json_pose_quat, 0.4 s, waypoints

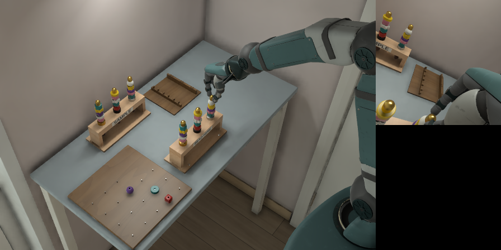R 582 -4 167, 2 9 -100, 99 -17 0, 5, tips 15 32 125, 16 60 126, 6 44 69. Base. Camera -91 673 1090, 51 -44 -74, -64 -76 2
{"arm": {"position": [0.582, -0.004, 0.167], "rotation": [0.030, -0.764, -0.644, -0.036], "gripper": 0.005, "thumb": [0.015, 0.032, 0.125], "index": [0.016, 0.060, 0.126], "middle": [0.006, 0.044, 0.069]}, "base": [0.000, 0.000, 0.000]}

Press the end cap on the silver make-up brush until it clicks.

{"arm": {"position": [0.583, -0.004, 0.167], "gripper": 0.011, "thumb": [0.015, 0.028, 0.125], "index": [0.015, 0.065, 0.126], "middle": [0.006, 0.044, 0.073]}}
